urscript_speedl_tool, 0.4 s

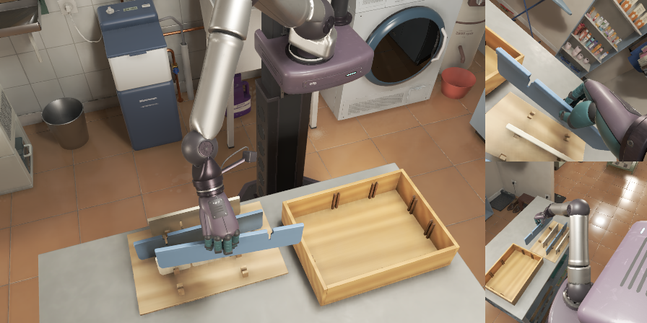R -56 928 590, 0 100 -1, 34 0 -94, 0, tips 15 38 124, 21 53 126, 4 52 124, -13 49 122, -28 50 110. Base. Camera 1106, -2 74 67, 100 3 0

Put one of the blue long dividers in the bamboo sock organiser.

speedl(in_tool([0.239, 0.041, -0.011, -0.01, -0.01, -0.09]), a=5)
rq_move(255)
set_thumb([0.000, 0.000, 0.000])
set_index([0.000, 0.000, 0.000])
set_middle([0.000, 0.000, 0.000])
set_ring([0.000, 0.000, 0.000])
set_little([0.000, 0.000, 0.000])
set_base([0.000, 0.000, 0.000])
